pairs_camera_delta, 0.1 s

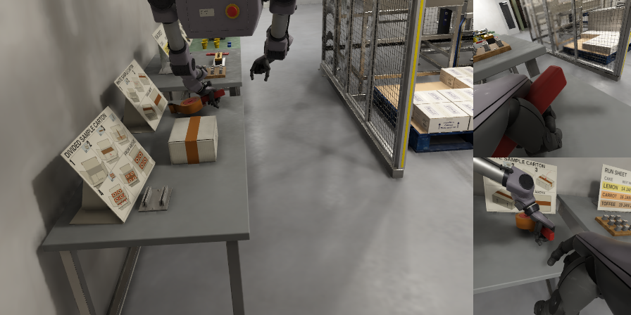R 116 -404 2156, -12 98 14, -82 -18 55, 38, tips 15 10 124, 24 82 125, 5 44 74, -11 40 66, -27 37 60. L -97 -284 2292, 47 81 35, -27 51 -81, 0, tips 14 -31 121, 20 -31 95, 5 -35 98, -10 -31 95, -25 -32 86. Base. Camera 814, -7 -89 -46

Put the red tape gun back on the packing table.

R: position x=+0 y=+0 z=+0 grip=+1 thumb thumb_x=+0 thumb_y=+0 thumb_z=+0 index index_x=+0 index_y=+0 index_z=+0 middle middle_x=+0 middle_y=+0 middle_z=+0 ring ring_x=+0 ring_y=+0 ring_z=+0 little little_x=+0 little_y=+0 little_z=+0 | L: position x=+0 y=-1 z=+1 rotation rx=-0.1 ry=+0.3 rz=-0.6 thumb thumb_x=-1 thumb_y=-2 thumb_z=+0 index index_x=+0 index_y=+1 index_z=+1 middle middle_x=+0 middle_y=+0 middle_z=+3 ring ring_x=+0 ring_y=+0 ring_z=+3 little little_x=+0 little_y=-1 little_z=+2
